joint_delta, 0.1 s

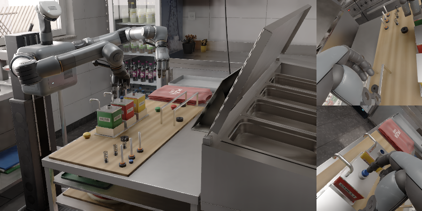R joints 76 61 -56 105 114 -76 -38, 526 -71 187, 2 -10 -99, -15 98 -11, 60, tips 16 -5 123, 28 98 125, 6 44 75, -13 40 66. L joints 86 74 -68 97 112 -62 -14, 624 175 240, -1 0 -100, -57 82 1, 36, tips 17 -21 124, 26 -73 124, 6 -73 124, -13 -40 67. Torso joints 637. Base. Camera 1389 -1451 649, -41 86 -31, 90 43 -2

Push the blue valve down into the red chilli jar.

R495500498500497503497501t500499500i499500500m500500500r500500500 L500500500500500500500501t500500500i500500500m500500500r500500500
